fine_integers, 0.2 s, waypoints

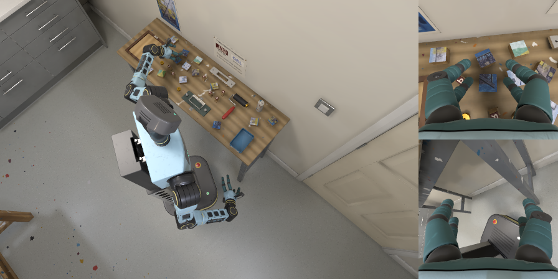R 300 -174 692, 33 77 -54, 36 -63 -69, 112, tips 19 -66 131, 19 66 131, -19 66 131, -19 -66 131. L 250 718 913, 67 25 -70, 34 -94 0, 57, tips 19 36 131, 19 -37 131, -19 -36 132, -19 37 132. Base. Camera 167 -397 2324, 6 32 -95, 94 -33 -5
30017,-17389,69197,-21865,-2331,-5909,11170,1859,-6591,13113,1857,6579,13117,-1857,6580,13117,-1857,-6578,13118,25035,71817,91306,-27385,-4844,-11401,5694,1858,3639,13102,1857,-3675,13134,-1857,-3625,13153,-1857,3692,13157,0,0,0

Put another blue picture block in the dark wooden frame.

30020,-17350,69207,-21848,-2311,-5869,11170,1859,-6583,13116,1857,6567,13122,-1857,6567,13122,-1857,-6567,13122,25088,71814,90712,-27384,-4857,-11394,5678,1858,3668,13102,1857,-3733,13135,-1857,-3656,13155,-1857,3720,13159,27,-80,1
